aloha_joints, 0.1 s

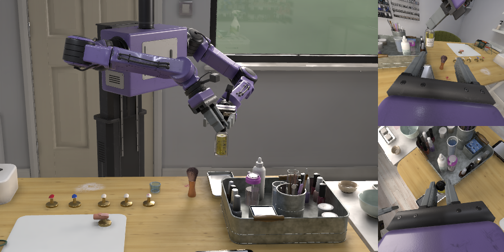R joints 115 58 61 104 64 53 23, 632 -243 991, 62 17 -77, 28 -96 1, 24. L joints 52 33 102 104 3 7 52, 514 -110 947, 44 -89 -9, -90 -44 0, 72. Torso joints 728. Camera 1590 -1496 1483, -63 72 -30, 75 66 2
[0.912, 0.569, 1.781, 1.823, 0.046, 0.123, 0.899, 0.77, 2.000, 1.007, 1.071, 1.808, 1.110, 0.920, 0.400, 0.25, 0.728]

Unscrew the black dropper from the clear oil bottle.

[0.917, 0.420, 1.774, 1.658, 0.038, 0.102, 0.891, 0.77, 2.058, 1.097, 1.034, 2.058, 0.947, 0.995, 0.570, 0.00, 0.728]
